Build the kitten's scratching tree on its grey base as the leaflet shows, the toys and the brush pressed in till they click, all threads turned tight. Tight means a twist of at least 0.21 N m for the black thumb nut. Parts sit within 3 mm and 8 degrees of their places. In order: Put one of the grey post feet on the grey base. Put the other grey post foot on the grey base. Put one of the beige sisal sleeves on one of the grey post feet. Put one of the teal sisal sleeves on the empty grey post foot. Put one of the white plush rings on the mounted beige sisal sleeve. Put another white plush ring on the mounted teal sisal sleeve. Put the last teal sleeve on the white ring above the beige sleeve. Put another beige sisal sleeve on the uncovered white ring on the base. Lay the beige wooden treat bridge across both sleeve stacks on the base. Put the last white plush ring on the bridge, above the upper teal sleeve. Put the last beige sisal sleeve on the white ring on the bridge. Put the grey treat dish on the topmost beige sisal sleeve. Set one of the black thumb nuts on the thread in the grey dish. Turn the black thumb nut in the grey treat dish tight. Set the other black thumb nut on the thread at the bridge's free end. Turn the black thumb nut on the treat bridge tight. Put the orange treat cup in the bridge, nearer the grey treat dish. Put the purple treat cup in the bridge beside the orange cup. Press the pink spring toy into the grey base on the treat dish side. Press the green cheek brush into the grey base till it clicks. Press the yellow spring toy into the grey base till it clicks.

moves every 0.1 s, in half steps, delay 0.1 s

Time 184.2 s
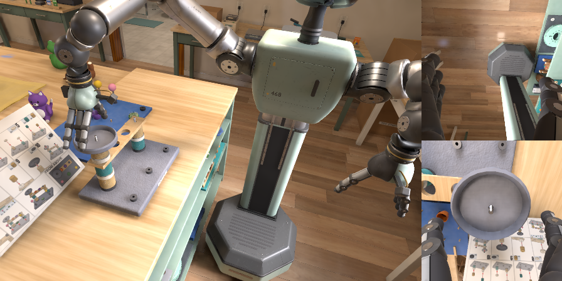C539 R422623409500600500488500401126t500423645i523600631m500574647r477601630e462534474 L616632363500600501405500532126t500576645i523426647m500426647r477426647e685542386

R503480517t500506500m500495500
R503468533t500508500m500492500
R505468562t500510500m500490500
R507476591t500510500m500489500e508488577
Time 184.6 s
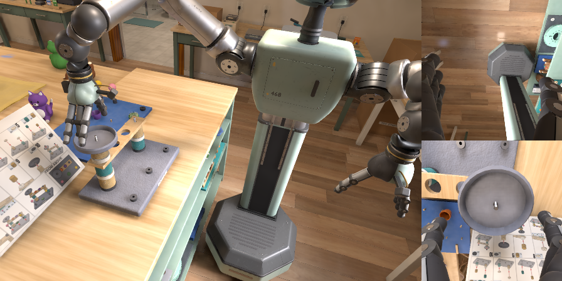C539 R422620412500600500488500401122t500429645i523602629m500569647r477601631e463533477 L616632362500600501405500532126t500576645i523426647m500426647r477426647e685542386

R506488606t500509500m500489500
R504502605500498500500t500507500m500489500
R504514605502496500500t500506500m500489500e509510586
R503520603502494500500t500506499m500489499e519504575
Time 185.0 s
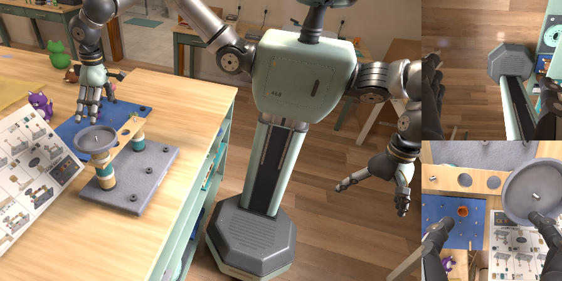C539 R423617433500600499489499401098t500440646i523602629m500556647r477601631e464533497 L617632363500600501405500532126t500576645i523426647m500426647r477426647e685543386

R504524599502488500500t500507499m500489500e522504572
R505530603502484500500t500508499m500489500e522508572
R503534601502482500500t500508499m500488500e523510566
R502536597502480500500t500509500m500488500e527508557
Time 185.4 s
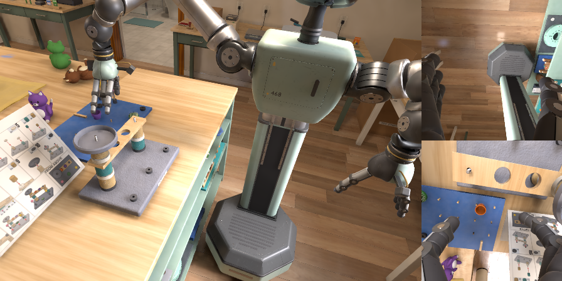C539 R423623455499600499497499400078t500447645i523602629m500543647r477601631e469534515 L616632363500600501405500532126t500576645i523426647m500426647r477426647e685542386

R502538597502480500500t500509500m500488500e530506551
R504542597500478500500t500509500m500495500e531506549
R504544597500476500500t500509500m500495500
R503544595502476500500t500510500
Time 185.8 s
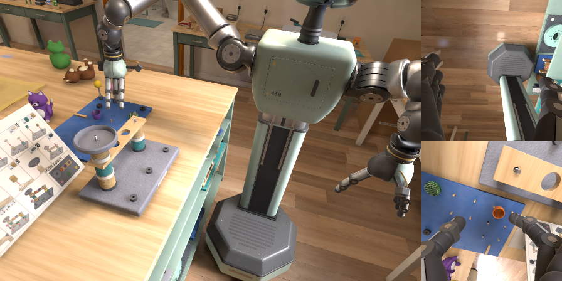C539 R424632476500600499513499401056t500456645i523602629m500530647r477601631e475536527 L616632363500600501405500532126t500576645i523426647m500426647r477426647e685543386

R503544595502476500500t500511500
R503546593502476500500t500501500m500497500
R503548593502476502500t500505499i500499502m500489497r500499500
R505550593500478502500t500502500i500501500m500500499r500502498
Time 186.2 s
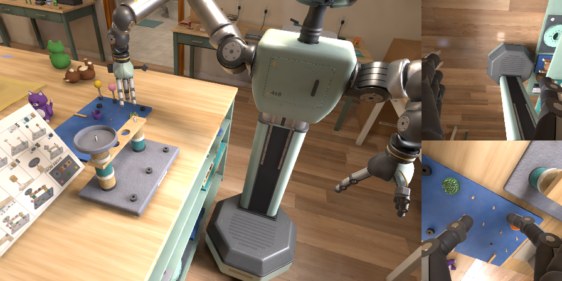C539 R424642496500600500531500405044t500466645i523602629m500527647r477601631e481538535 L616632363500600501405500532126t500576645i523426647m500426647r477426647e684542386

R505548593500480500500t500505500m500502500r500502498
R503550591500480500500t500504500
R503552591502482500500t500504499i500498502m500494499r500502498
R503554591502484502500t500501500i500499500m500501500r500503497
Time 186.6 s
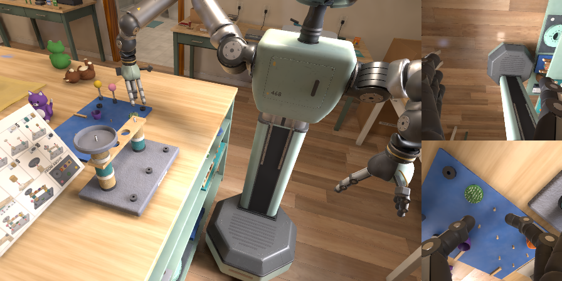C539 R425653516500600500546499411040t500469645i523603629m500526646r477600632e484540540 L616632363500600501405500532126t500576645i523426647m500426647r477426647e684542386

R504554587500488502500t500502500m500498500e494514507
R503554582500494500500t500501501i500502498m500504501r500503497
R504550568m500503501
R504542550i500504496r500503498
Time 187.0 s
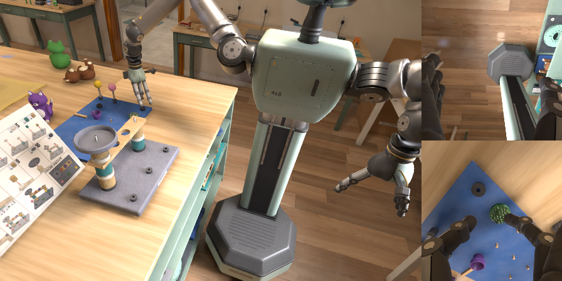C539 R425666535500600500553499416036t500471645i523599633m500525646r477599632e483544542 L616632363500600501405500532126t500576645i523426647m500426647r477426647e684542386

R503522525502500502500i500504496
R502506509r500504496
hold
R504496501500500500500
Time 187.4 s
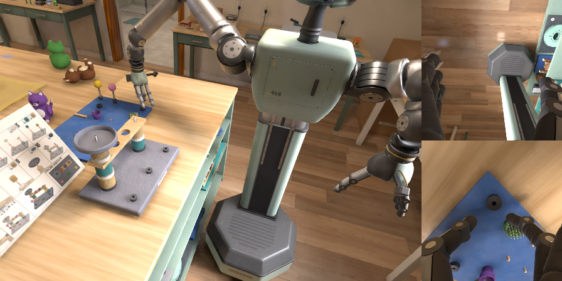C539 R425672542500600500554500416038t500471645i523600632m500527647r477601631e482547543 L616632363500600501405500532126t500576645i523426647m500426647r477426647e684542386

hold
R502502500
R504520499
R507540497
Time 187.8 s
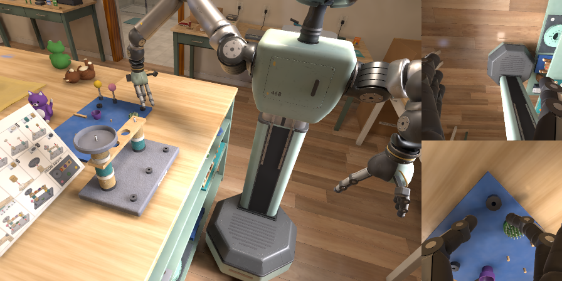C539 R425672542500600500554500416038t500471645i523600632m500527647r477602629e482547543 L616632363500600501405500532126t500576645i523426647m500426647r477426647e684542386

R507550497
R504548499
R504538501
R502526500
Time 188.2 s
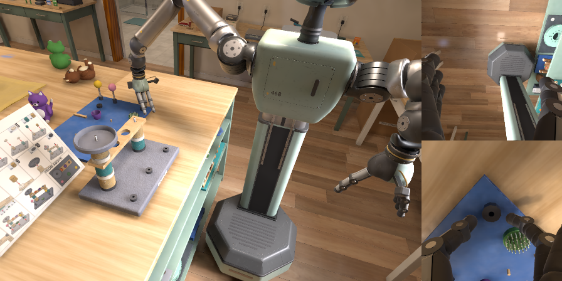C539 R426682541500600500554500416038t500471645i523600631m500527647r477603629e478553544 L616632363500600501405500532126t500576645i523426647m500426647r477426647e684542386

R504512501
hold
hold
hold
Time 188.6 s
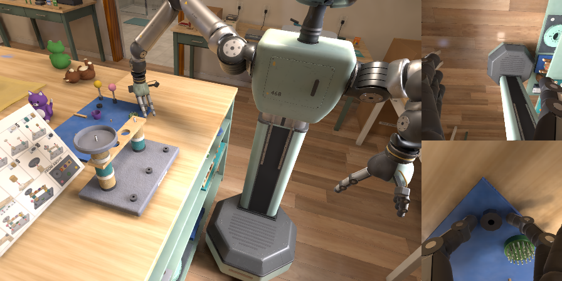C539 R426686541500600500554500416038t500471645i523600631m500527647r477603629e476556544 L616632363500600501405500532126t500576645i523426647m500426647r477426647e684542386

Rt500504500i500503498m500497500
Rt500506500m500495500
hold
Rt500506500m500495500
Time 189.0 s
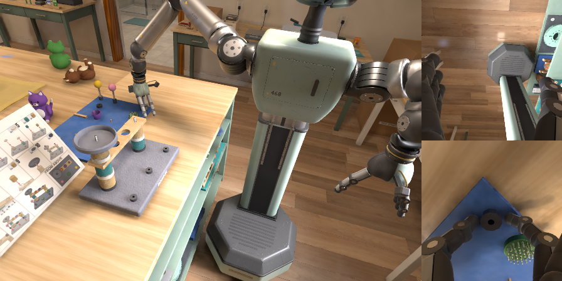C539 R426686541500600500554500416032t500474645i523602630m500524647r477603629e476555544 L616632363500600501405500532126t500576645i523426647m500426647r477426647e684542386

Rt500506500m500495500
Rt500503500m500498500
Rt500504499i500499501m500494498r500499501
Rt500507497i500494505m500487495r500496504
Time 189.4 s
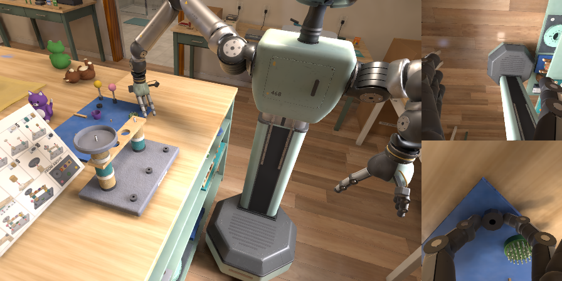C539 R426685541500600500554500416027t500478646i523602629m500522647r477603629e476555544 L616632363500600501405500532126t500576645i523426647m500426647r477426647e684542386

Rt500511496m500483494r500494505
Ri500494505r500494505
R502490502t500511496i500494505m500483494r500494505
R502472502i500494505r500494505
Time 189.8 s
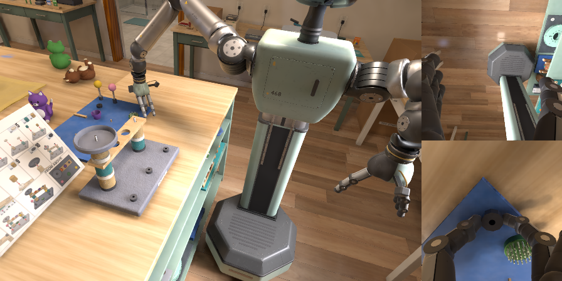C539 R426685541500600500554500416024t500479645i523597634m500520646r477597634e476555544 L616632363500600501405500532126t500576645i523426647m500426647r477426647e684542386

R501456494i500493505r500493505
R502446480r500493505
R501438457
R497430438i500496502r500496503
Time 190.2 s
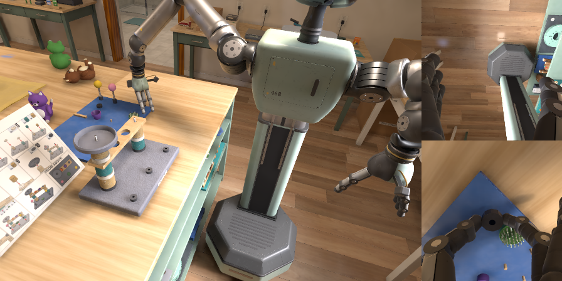C539 R426676538500600500554500416024t500479645i523589640m500520646r477590639e479550543 L616632363500600501405500532126t500576645i523426647m500426647r477426647e684542386

R496426423
R497428418i500496502r500499500e510472484
R497432418i500495503r500501499
R495434415
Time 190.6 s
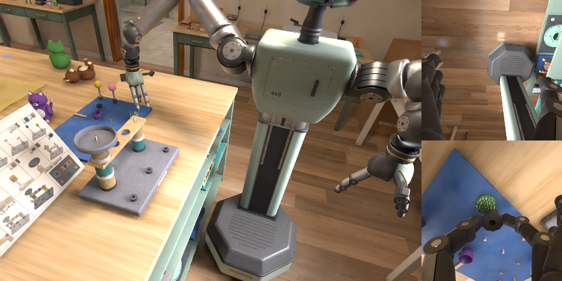C539 R424661521500600501554501416024t500479645i523585642m500520646r477586642e482542540 L616632363500600501405500532126t500576645i523426647m500426647r477426647e684543386

R496432413
R496434411
R496438413
R496440411
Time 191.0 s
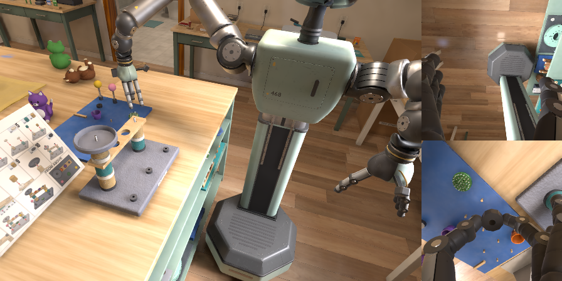C539 R423647502500600501554501416024t500479645i523582644m500520646r477584643e481537535 L616632363500600501405500532126t500576645i523426647m500426647r477426647e684543386

R497440409
R497440409e470504475
R497442409498498500500e465510472
R495444405
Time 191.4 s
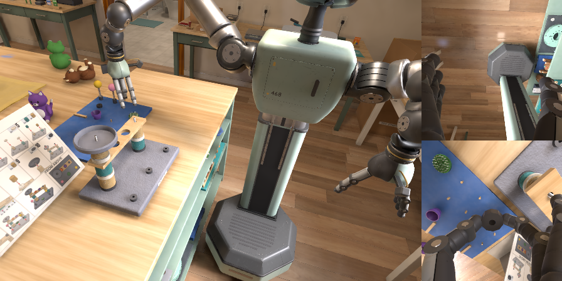C539 R421634482500600500554501416024t500479645i523581644m500520646r477584643e477535528 L616632363500600501405500532126t500576645i523426647m500426647r477426647e684542386

R495448405
R498450402
R498454402
R498458402
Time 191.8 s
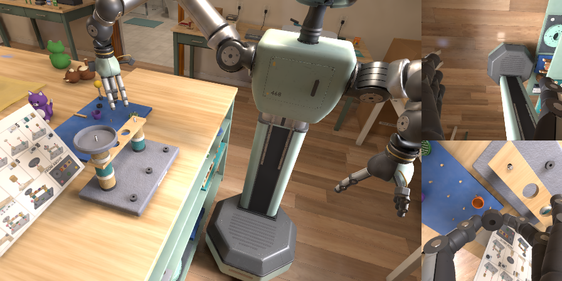C539 R420624461500600500554500416024t500479645i523581644m500520646r477584643e471534517 L616632363500600501405500532126t500576645i523426647m500426647r477426647e684542386

R497462399
R497466397
R497476395
R498486393498498500500
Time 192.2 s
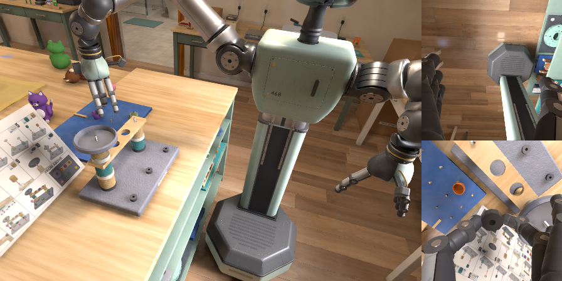C539 R419616438500600501554501416024t500479645i523581644m500520646r477584643e466531499 L616632363500600501405500532126t500576645i523426647m500426647r477426647e684542386

R497498395
R496508395
R497522409
R497532434e485528437
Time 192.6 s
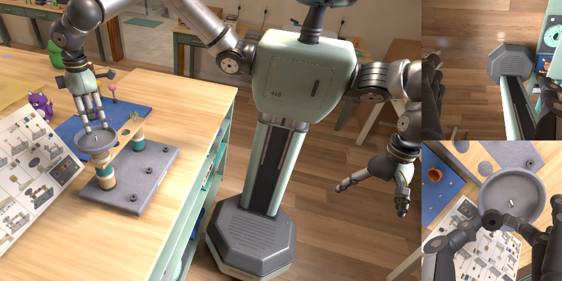C539 R418617415500600501555500417024t500479645i523581644m500520646r477584643e465531478 L616632363500600501405500532126t500576645i523426647m500426647r477426647e685542386

R499526465e485526466
R500512490
hold
hold
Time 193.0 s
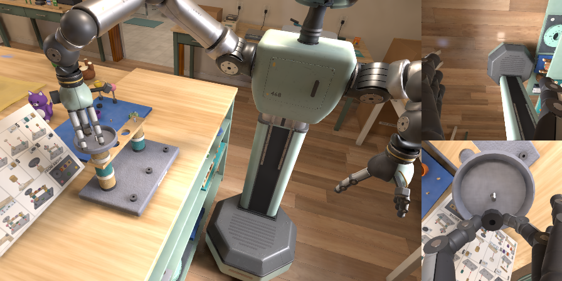C539 R417622408500600500555500417024t500479645i523581644m500520646r477584643e462535469 L616632363500600501405500532126t500576645i523426647m500426647r477426647e685543386

hold
R517502506502500500500
R530508512
R528512512
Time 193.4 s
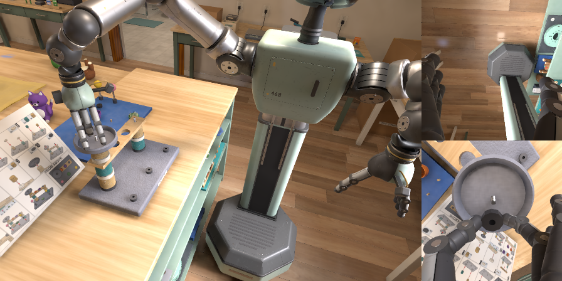C539 R419623408500600501555501417024t500479645i523581644m500520646r477584643e462535470 L616632363500600501405500532126t500576645i523426647m500426647r477426647e685543386

R516512510500500498500
R507512504
R504512501
R502510500
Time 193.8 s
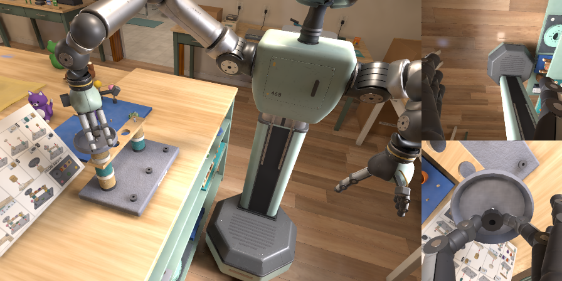C539 R422626410501600501555500417024t500479645i523581644m500520646r477584643e461536473 L616632363500600501405500532126t500576645i523426647m500426647r477426647e685543386

R502506502
hold
R504500503
hold
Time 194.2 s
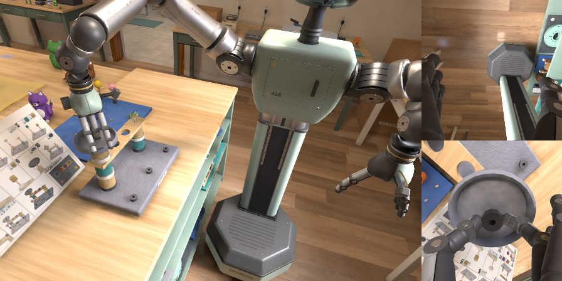C539 R422627410501600501555500417024t500479645i523581644m500520646r477584643e461537473 L616632363500600501405500532126t500576645i523426647m500426647r477426647e685543386

hold
R502498502500456500500
R502500502500412500500
R504500503500396500500e508492491
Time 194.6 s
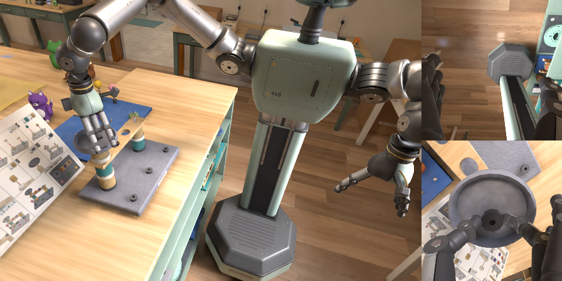C539 R422628410501600501572500431024t500479645i523581644m500520646r477584643e461536473 L616632363500600501405500532126t500576645i523426647m500426647r477426647e685543386

R504498503498394500500e498502498
R502500502498396500500e499500496
R504500503498394500500e499502494
R504500501500396500500e502500492
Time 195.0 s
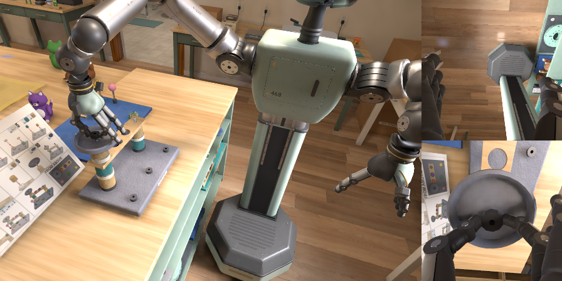C539 R422628410501600501600499502024t500479645i523581644m500520646r477584643e462535472 L616632363500600501405500532126t500576645i523426647m500426647r477426647e685542386

R504500501500394500500e501502494
R504500503500392500500e499502496
R504500503498394500500e499502496
R504500503498394500500e499502496
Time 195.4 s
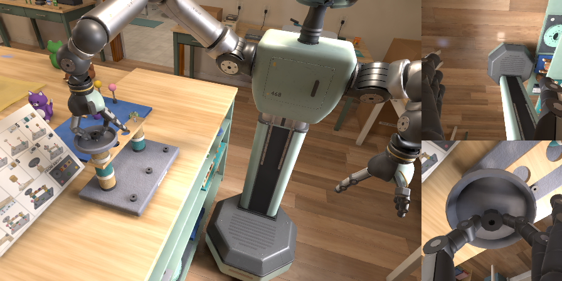C539 R422629410501600501569499572024t500479645i523581644m500520646r477584643e462535472 L616632363500600501405500532126t500576645i523426647m500426647r477426647e685543386

R504500503498392500500e499504496
R504500503500396500500e502500492
R504500503500396500500e499502494
R504500503500396500500e499500494
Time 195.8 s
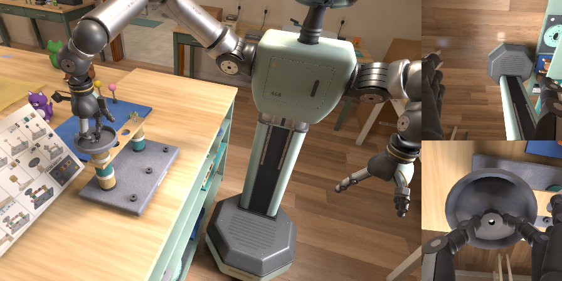C539 R422629410501600501497499600024t500479645i523581644m500520646r477584643e462535472 L616632363500600501405500532126t500576645i523426647m500426647r477426647e685543386

R502500502498392500500e501500494
R504498503498392500500e501500494
R504498503500394500500e501500494
R502498502500394500500m500485495
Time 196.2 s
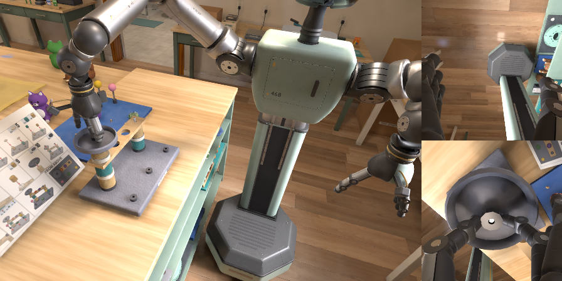C539 R422629410501600501427500568023t500479645i523581644m500519646r477584643e462535472 L616632363500600501405500532126t500576645i523426647m500426647r477426647e685543386

R502500502500408500500
R500498500498478500500
R499498494498558500500
R499500494500596502500
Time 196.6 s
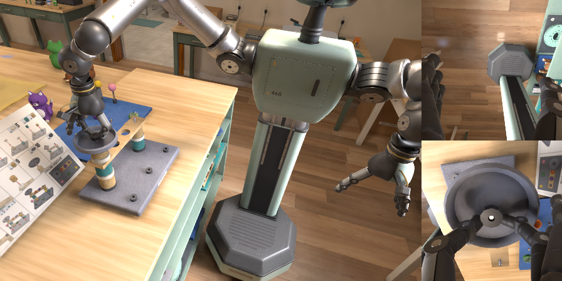C539 R422630411501600502408500538021t500480644i523581644m500518646r477584643e464533471 L617632363500600501405500532126t500576645i523426647m500426647r477426647e685542386

R499498496500606502500
R497498495500608502500
R495498497500608502500
R494498499500610502500
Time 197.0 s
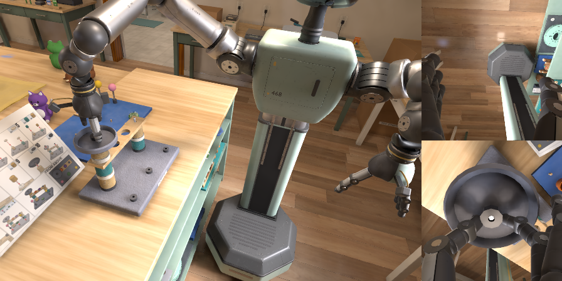C539 R423630410501600502460499592021t500480644i523581644m500519646r477584643e460537473 L617632363500600501405500532126t500576645i523426647m500426647r477426647e685542386

R494498501500606500500
R493498503500606500500
R493498505502608502500e496508497
R493498505502608502500e504498493
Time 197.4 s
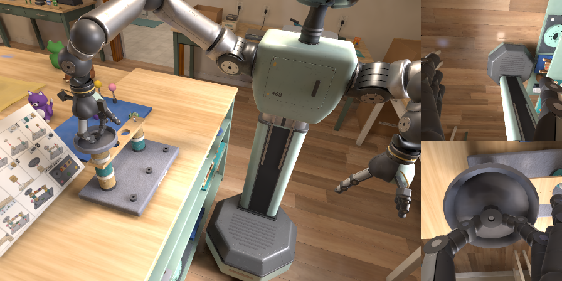C539 R423630409501600501536499593021t500480644i523581644m500518646r477584643e457541474 L617632362500600501405500532126t500576645i523426647m500426647r477426647e685542386

R494498507502608502500e501498494
R496498509502608500500e501500496
R496498511500608500500e499502496
R498498512502608500500e503498495
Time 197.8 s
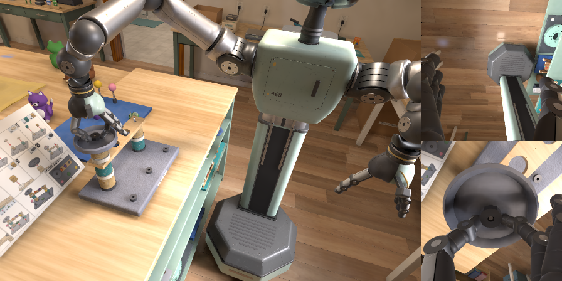C539 R422630408501600501591499541021t500479645i523581644m500518646r477584643e457541474 L617632362500600501405500532126t500576645i523426647m500426647r477426647e685542386

R499498512502608500500e499502494
R501498513502610500500e501500494
R503498515502610500500e499504496
R505498513502610500500e501500494
